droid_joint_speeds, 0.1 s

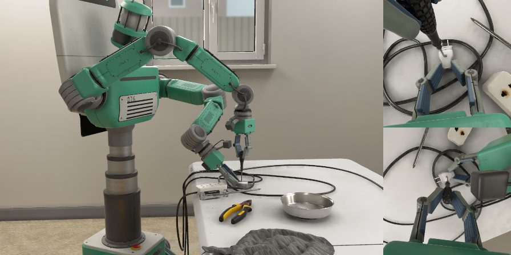R joints 126 -13 16 75 -8 -51 143, 585 -88 855, 0 0 -100, -88 47 0, 16. L joints 85 -12 69 76 46 82 -68, 559 -97 758, 68 14 -72, 20 -98 0, 17. Torso joints 225. Base. Camera 1001 -1444 1168, -41 90 -15, 91 41 -1

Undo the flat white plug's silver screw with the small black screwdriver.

[-0.09, 0.25, 0.36, 0.02, -0.59, -0.06, -1.77, 0.93, 0.00, 0.00, 0.00, 0.00, 0.00, 0.00, 0.00, 0.92, 0.001, 0.000, 0.000, 0.00]
